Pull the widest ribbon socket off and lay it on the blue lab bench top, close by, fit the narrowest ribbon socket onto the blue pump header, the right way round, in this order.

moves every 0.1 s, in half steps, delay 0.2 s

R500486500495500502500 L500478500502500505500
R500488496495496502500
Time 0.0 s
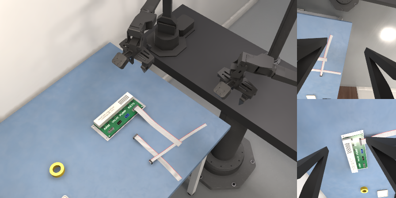C554 R487752474501600502575501433066 L577753436502600499574498433066

R502492492495490502500
R502500488496480503500
R501512485497470501495
R502524479499456502500
R500530473497444501497
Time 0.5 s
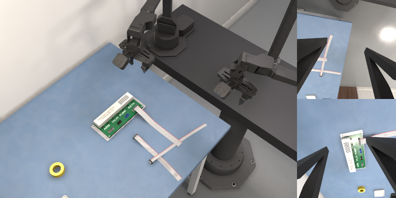C554 R486753473500600501580501440061 L577753436502600499574498433066

R500536469496434503500
R500540464496426503496
R500544460496420503500
R500546460496416503497
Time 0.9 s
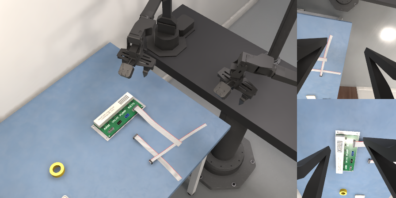C554 R486759469500600501594501465054 L577753436502600499574498433066

R500546460496416503500
R500544460496416503497
R500542457495418504500
R499536454494418504497
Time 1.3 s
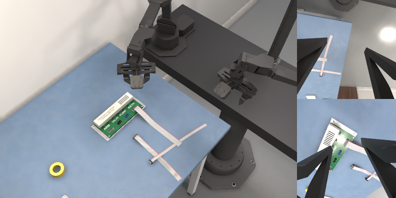C554 R485768463499600499598501517048 L577753436502600499574498433066

R498538456492424503500
R498544461493432501500
R500548466495444502500
R499550472496456503500
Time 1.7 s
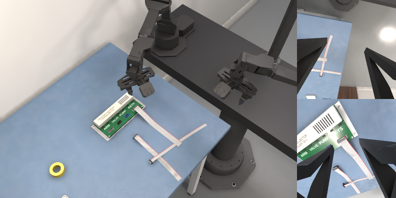C554 R484776458499600498584502554045 L577753436502600499574498433066

R500546478497468501500
R502542483497480501500
R503530486497488501500
R503520490
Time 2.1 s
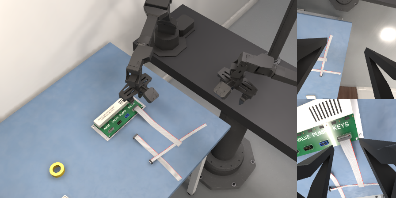C554 R484784454499600497569503572045 L577753436502600499574498433066

R504510493
hold
hold
hold
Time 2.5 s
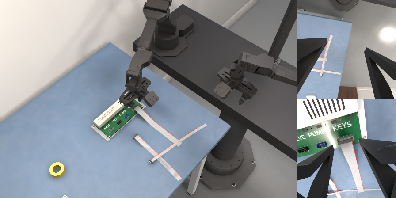C554 R483789453499600497567503574045 L577753436502600499574498433066

hold
R500494496
R496498495496500498500
R496506495
R496510495
R493512496
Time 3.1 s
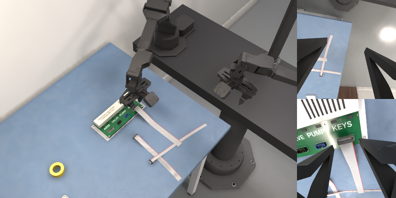C554 R483790453499600497567503574045 L577753436502600499574498433066

R492508498
hold
R494496499
hold
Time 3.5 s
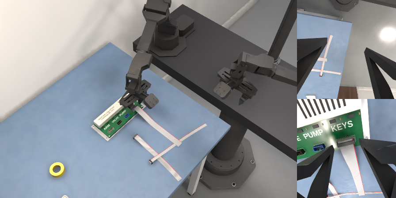C554 R483793453500600497567503574045 L577753436502600499574498433066

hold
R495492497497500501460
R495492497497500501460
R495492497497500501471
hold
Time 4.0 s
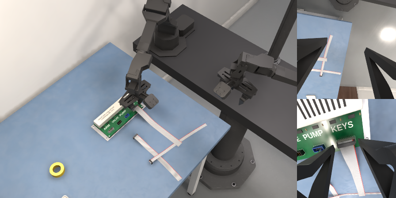C554 R483793453500600497567502574029 L577753436502600499574498433066

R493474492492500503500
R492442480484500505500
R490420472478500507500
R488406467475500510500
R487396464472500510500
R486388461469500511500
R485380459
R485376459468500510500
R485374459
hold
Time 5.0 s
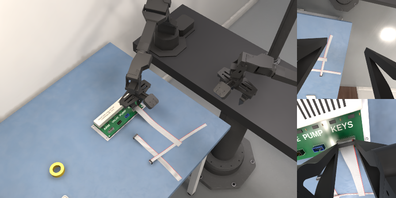C554 R483793453500600497567502574029 L577753436502600499574498433066

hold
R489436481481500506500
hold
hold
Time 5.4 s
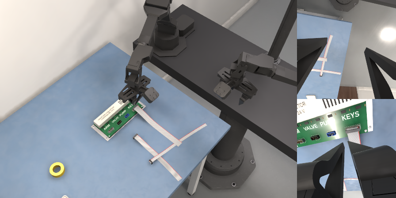C554 R482782449497599487567512573000 L577753436502600500574498433066

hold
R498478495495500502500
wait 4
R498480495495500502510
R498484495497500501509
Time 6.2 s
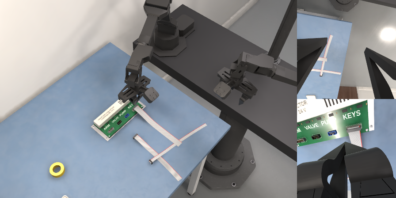C554 R482782448497599486567513573000 L577753436502600500574498433066

R497490496500500500517
R497498501505500498500
R497504505508500497528
R498512512511500497500
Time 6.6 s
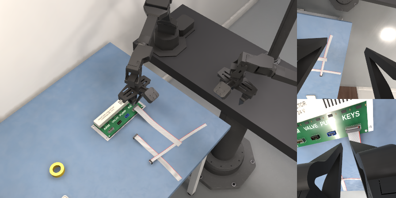C554 R482782449497599488567511574026 L577753436502600500574498433066

R500520518511500497500
R499522515506500496500
R498522512504500497500
R495516509
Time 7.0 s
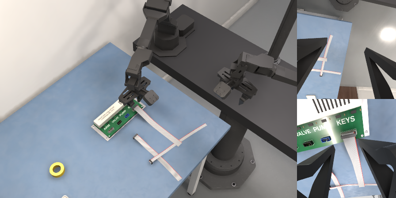C554 R483786451499600495567504574042 L577753436502600500574498433066

R495508504498500499503
R495500502
R494496499497500501500
R494492499
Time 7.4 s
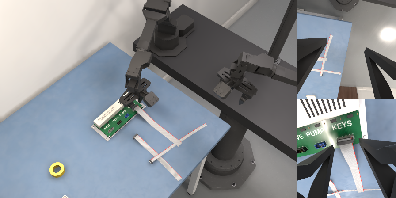C554 R484790453501600497567502574045 L577753436502600500574498433066

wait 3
R494496499497502501500
R492500498
R492506498
R492508498
R492508498499504502500
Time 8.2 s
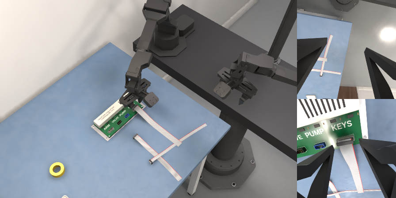C554 R484791453501600497567502574045 L577753436502600500574498433066

R492504498
R492500498
R494496499497502501500
hold
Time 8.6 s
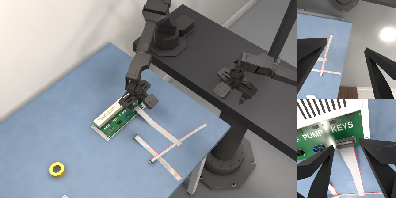C554 R483794453500600497567502574045 L577753436502600500574498433066

hold
R494490499497502501460
R495490497497502501460
R493488496497502501468
